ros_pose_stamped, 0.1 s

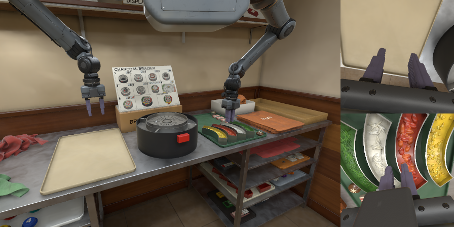R 264 -306 98, 0 0 -100, -28 96 0, 17. L 150 400 218, 0 0 -100, 31 -95 0, 44. Base. Camera -655 164 448, 95 -12 -30, -13 -99 -1
right_pose: {position: {x: 0.2640, y: -0.3055, z: 0.0984}, orientation: {x: -0.144, y: 0.990, z: 0.000, w: 0.002}}
right_gripper: {position: 0.0168}
left_pose: {position: {x: 0.1497, y: 0.4000, z: 0.2176}, orientation: {x: 0.988, y: 0.157, z: -0.001, w: 0.001}}
left_gripper: {position: 0.0435}
base: {forward: 0.0000, left: 0.0000, turn_left: 0.000}

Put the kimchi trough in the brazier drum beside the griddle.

right_pose: {position: {x: 0.2640, y: -0.3054, z: 0.0895}, orientation: {x: -0.143, y: 0.990, z: 0.000, w: 0.002}}
left_pose: {position: {x: 0.1498, y: 0.4000, z: 0.2176}, orientation: {x: 0.988, y: 0.157, z: -0.001, w: 0.000}}
